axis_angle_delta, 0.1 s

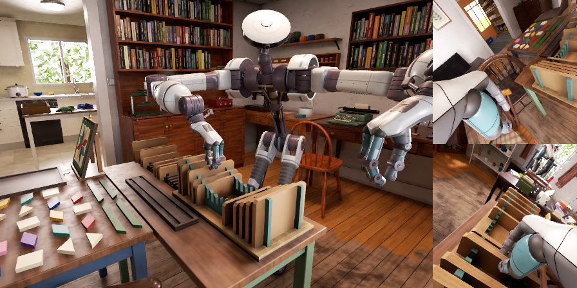R 666 44 147, 1 -3 -100, 27 96 -3, 8, tips 20 45 154, 30 74 155, 6 73 155. L 805 616 280, 0 0 -100, -76 65 0, 17, tips 19 -40 153, 30 -78 155, 6 -78 155. Base. Camera 1430 637 487, -77 -58 -26, -59 80 -1

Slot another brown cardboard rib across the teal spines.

right position: 0.0 0.0 -1.4; rotation: 0.24 -0.88 -0.40 0.1; gripper: 0.0; thumb: 0.2 1.6 -0.5; index: 0.0 -0.9 -0.3; middle: 0.0 -0.8 -0.3
left position: 0.0 0.0 0.0; gripper: 1.7; thumb: 0.0 0.0 0.0; index: 0.0 0.0 0.0; middle: 0.0 0.0 0.0
base: 0.0 0.0 0.0
